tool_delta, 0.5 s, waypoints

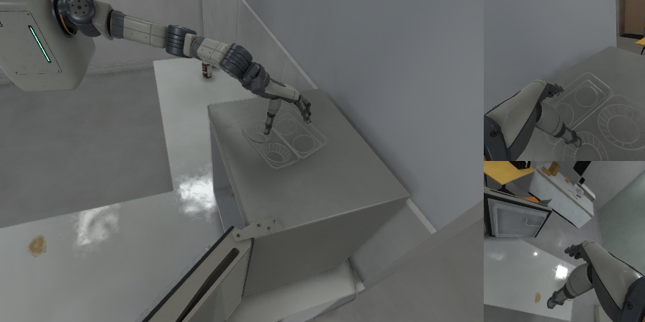R -523 216 443, 0 100 0, 15 0 -99, 96, tips 15 -12 123, 21 106 124, 4 106 125, -13 107 122, -28 104 102. L 146 465 530, 22 96 -17, -95 17 -27, 96, tips 15 12 123, 21 -106 124, 4 -106 125, -13 -107 122, -28 -104 102. Camera 1007, 4 76 65, 100 -5 0

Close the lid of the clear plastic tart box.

R500500500 L499501506500500500500i500505501m500505500r500505500l500503502
